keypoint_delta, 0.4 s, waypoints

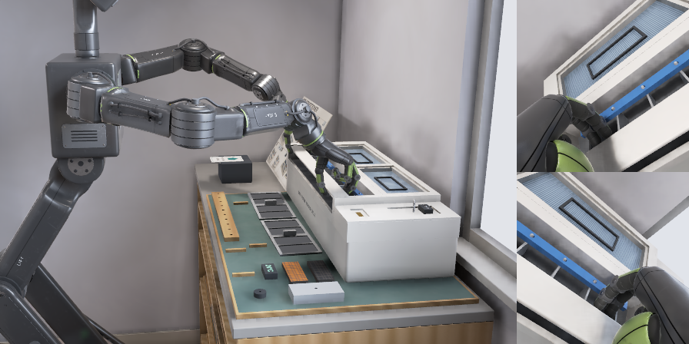R 195 460 1544, 3 100 0, 99 -3 15, 41, tips 15 19 124, 24 75 125, 6 75 125, -10 41 66, -21 39 59. L 133 459 1970, 2 100 1, -99 2 -15, 41, tips 15 -19 124, 24 -75 125, 6 -74 125, -10 -40 66, -21 -39 59. Base. Camera 639, 0 26 97, 100 -1 0

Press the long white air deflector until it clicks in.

R500500500518500503482501497t500504500i500497500m500497500r500500501l500500501 L500501500505499500496499499t500497500i500502501m500502500r500500501l501500500 B500500500
